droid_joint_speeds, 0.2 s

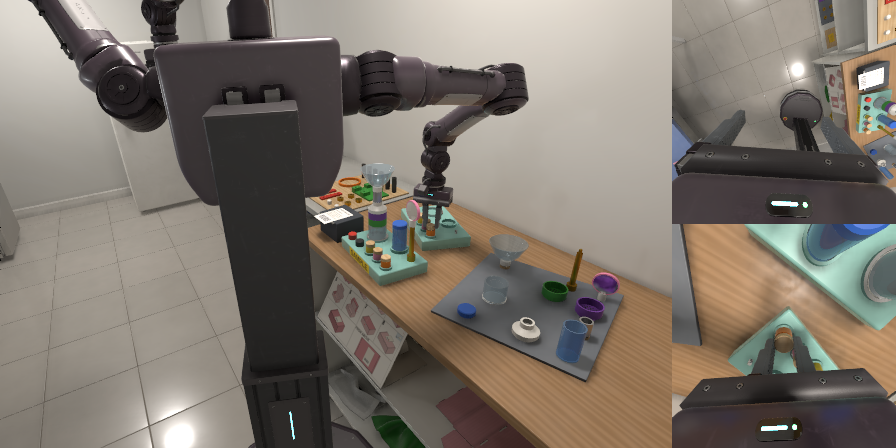R joints 58 81 -90 93 -59 -7 -44, 371 -467 86, 0 0 -100, 57 82 0, 26. L joints -30 146 44 94 -84 46 133, 483 251 507, 0 0 -100, 0 -100 0, 110. Torso joints 896. Base. Camera -730 -56 662, 89 -9 -44, -12 -99 -5

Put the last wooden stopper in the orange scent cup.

[-0.17, -0.06, 0.09, -0.09, 0.08, -0.01, -0.04, 1.00, -0.01, 0.01, 0.00, 0.00, 0.01, 0.00, 0.01, 0.00, 0.002, 0.000, 0.000, 0.00]
